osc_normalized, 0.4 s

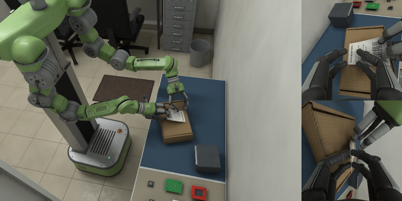R 593 -50 112, 80 33 -51, 48 15 86, 0, tips 18 -9 145, 18 4 145, -18 5 145, -18 -7 145. L 657 6 108, 39 -58 -71, -90 -40 -17, 22, tips 18 19 147, 18 -19 147, -18 -19 147, -18 19 147. Base. Camera 724 -715 1091, -19 59 -79, 97 26 -5

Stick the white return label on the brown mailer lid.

[-0.026, -0.010, -0.098, 0.000, 0.000, 0.000, 1.00, 0.000, 0.000, 0.000, 0.000, 0.000, 0.000, 0.000, 0.000, 0.000, 0.000, 0.000, 0.000, 0.065, -0.166, -0.106, 0.000, 0.000, 0.000, 0.65, 0.000, 0.000, 0.000, 0.000, 0.000, 0.000, 0.000, 0.000, 0.000, 0.000, 0.000, 0.000, 0.000, 0.000, 0.000]
